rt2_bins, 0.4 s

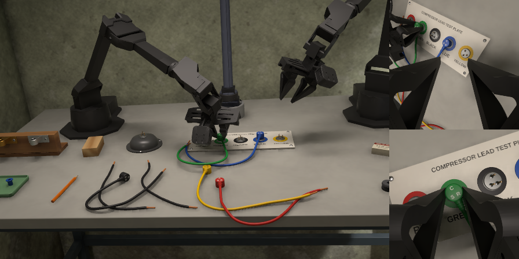R 230 -19 24, -49 14 -86, 26 97 1, 21. L 230 177 131, -10 -48 -87, -40 82 -40, 36. Camera 1382 81 511, -92 -14 -37, -11 99 -9

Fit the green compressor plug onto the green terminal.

0 128 128 128 129 128 128 116 128 128 128 128 128 128 116
